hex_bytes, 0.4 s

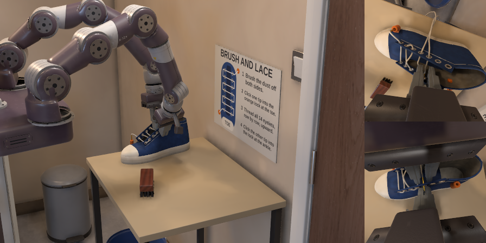R -73 675 1728, -22 81 54, 85 -12 52, 2. L -94 665 1764, 7 99 -12, 86 0 52, 12. Base. Camera 782, 0 35 94, 100 1 0

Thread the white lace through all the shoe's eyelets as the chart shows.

7A08037C77F37D080FFFF7FD7FA754800800800E50800800800
